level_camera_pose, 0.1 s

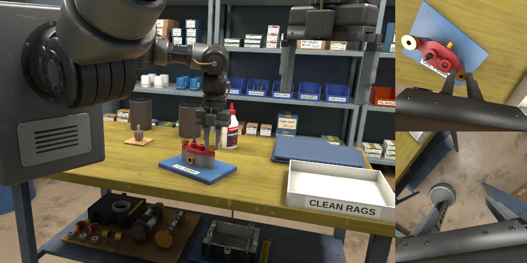R 191 75 501, 0 100 0, 71 0 -71, 110. L 58 349 1045, 0 100 0, 96 0 -27, 25. Camera 1422, 1 28 96, 100 -3 0
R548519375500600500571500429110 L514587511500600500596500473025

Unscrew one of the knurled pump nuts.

L515588511500600500596500473000
